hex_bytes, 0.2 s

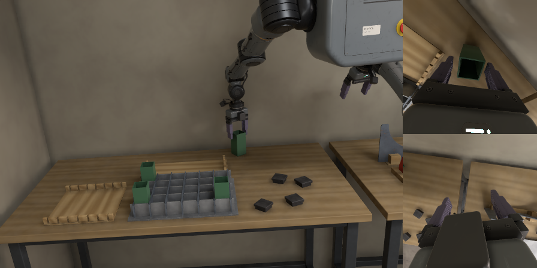R 606 450 1600, -11 90 42, 95 -2 30, 94. L 121 639 1720, -1 100 3, 86 -1 52, 74. Base. Camera 742, -3 34 94, 100 8 0

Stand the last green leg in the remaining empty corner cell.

8008008008008008000007DB7F28F380D79E7F1364800800800
